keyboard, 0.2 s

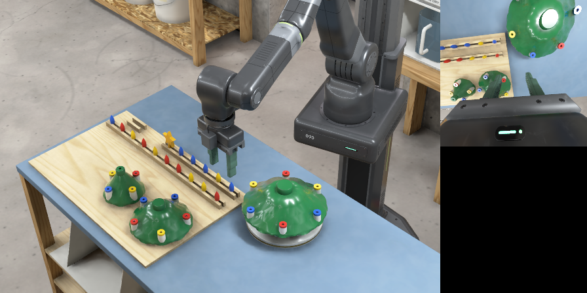R -43 1105 1303, 1 100 0, 65 -1 -76, 52. Base. Camera 1298, -3 63 78, 100 4 0

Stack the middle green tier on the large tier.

> a46 f7 q5
